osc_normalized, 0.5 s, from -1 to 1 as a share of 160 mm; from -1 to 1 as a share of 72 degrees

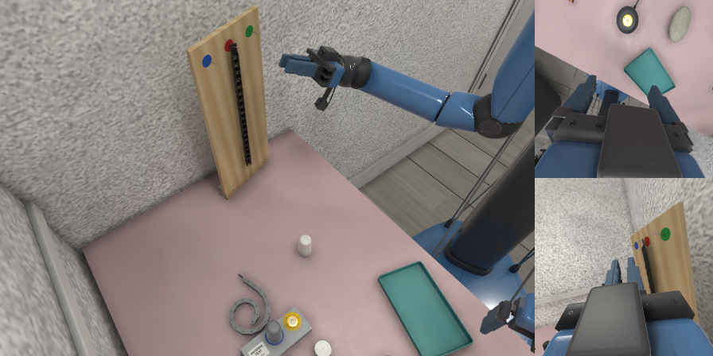R 217 -636 426, 76 -47 44, -51 -86 -5, 15. L 459 -44 222, 0 0 -100, 0 -100 0, 94. Base. Camera 790 -306 900, -49 -35 -80, -53 85 -5

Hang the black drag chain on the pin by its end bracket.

done
